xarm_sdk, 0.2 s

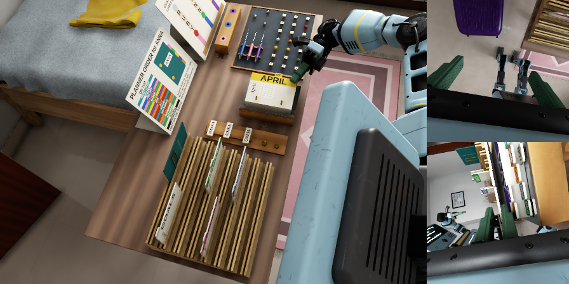R 378 -540 99, 39 91 -15, 0 -16 -99, 13. L 370 224 389, 0 0 -100, 0 -100 0, 110. Base. Camera 356 151 1036, 20 -40 -89, -95 -29 -9
right.set_servo_cartesian([378.2, -539.7, 99.0, -98.7, -3.6, -22.9])
right.set_gripper_position(101)
left.set_servo_cartesian([369.7, 224.4, 388.7, 180.0, -0.1, 0.1])
left.set_gripper_position(850)
base.move(0.0, 0.0, 0.0)

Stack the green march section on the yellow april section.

right.set_servo_cartesian([376.9, -542.3, 99.1, -98.7, -3.6, -22.9])
left.set_servo_cartesian([369.7, 224.5, 388.7, 180.0, -0.1, 0.1])
